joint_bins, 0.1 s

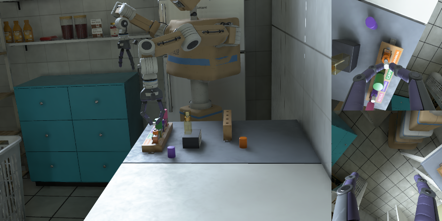R joints 132 42 -104 127 -83 32 83, 308 -270 271, 0 0 -100, 0 100 0, 126, tips 0 -74 146, 0 74 147. L joints 100 11 -135 35 -70 40 -87, 533 328 121, 0 1 -100, 91 -42 -1, 9, tips 0 13 146, 0 -13 147. Torso joints 529. Base. Camera 1322 1583 581, -54 -80 -27, -81 58 -7

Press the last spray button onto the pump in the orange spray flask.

128 128 128 128 128 128 128 255 128 128 128 128 128 128 128 128 127 127 129 130 127 0 128 128 128 128 128 128 128 128 128 128
